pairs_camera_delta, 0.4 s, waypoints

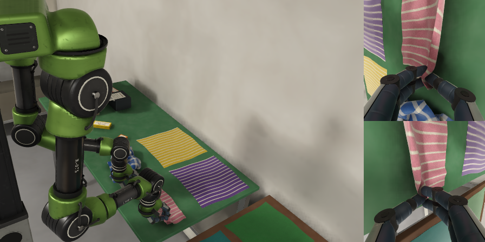R -73 384 1321, 39 55 74, 70 -70 14, 0, tips 0 -7 145, 12 3 147, -12 2 146. L -206 281 1467, 39 55 74, -70 70 -14, 0, tips 0 9 145, 12 -2 145, -12 -4 146. Base. Camera 1071, 9 -85 -52

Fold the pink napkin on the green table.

R: position x=-24 y=+24 z=-5 rotation rx=+0.2 ry=+0.3 rz=-0.5 thumb thumb_x=+0 thumb_y=+27 thumb_z=-17 index index_x=+0 index_y=-23 index_z=-13 middle middle_x=+0 middle_y=-21 middle_z=-12 | L: position x=-24 y=+24 z=-4 rotation rx=+0.3 ry=+0.2 rz=-0.2 thumb thumb_x=+0 thumb_y=-28 thumb_z=-17 index index_x=+0 index_y=+20 index_z=-12 middle middle_x=+0 middle_y=+22 middle_z=-13 | base forward=+0 left=+0 turn_left=+0.0
